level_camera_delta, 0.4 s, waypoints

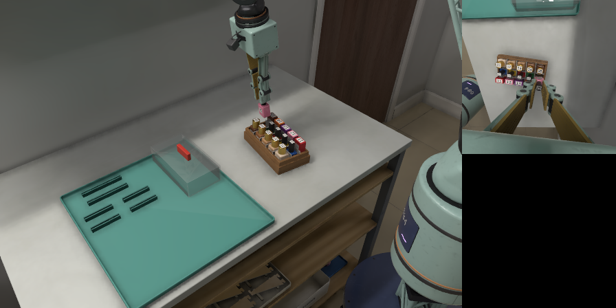R 80 653 1063, 14 99 7, -48 0 88, 17. Base. Camera 827, -1 64 77, 100 2 0

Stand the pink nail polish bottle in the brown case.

R499537500500499499491 B500500500
